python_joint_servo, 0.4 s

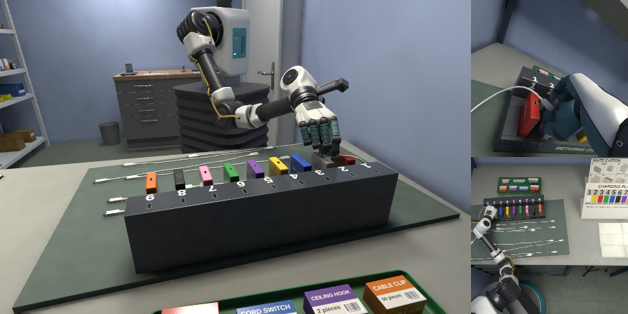R joints 31 6 85 -36 -67 53, 623 -377 113, 38 -21 -90, 55 -73 40, 11, tips 17 29 106, 18 65 108, 6 44 74, -10 41 66, -21 39 60. Torso joints 338. Base. Camera 813 -919 347, -59 71 -39, 77 63 -2
arm.servo_j([0.547, 0.101, 1.479, -0.621, -1.162, 0.929])
arm.gripper.move(0.011)
arm.move_thumb(0.017, 0.029, 0.106)
arm.move_index(0.018, 0.065, 0.108)
arm.move_middle(0.006, 0.044, 0.074)
arm.move_ring(-0.010, 0.041, 0.066)
arm.move_little(-0.021, 0.039, 0.060)
torso.move(0.338)
base.move(0.000, 0.000, 0.000)

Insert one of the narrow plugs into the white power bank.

arm.servo_j([0.548, 0.104, 1.469, -0.621, -1.154, 0.936])
arm.move_index(0.018, 0.066, 0.108)
arm.move_ring(-0.010, 0.041, 0.065)
